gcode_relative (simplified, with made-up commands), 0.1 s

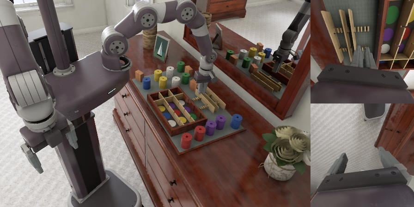R 319 -262 361, 0 0 -100, 0 100 0, 94. L 308 555 100, -1 0 -100, -62 -78 1, 13. Base. Camera 761 -384 877, -48 58 -65, 76 65 2

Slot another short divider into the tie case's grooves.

T2 G91 G1 X5.4 Y4.7 Z-6.7 A0.3 B-0.1 C3.8 S12.9
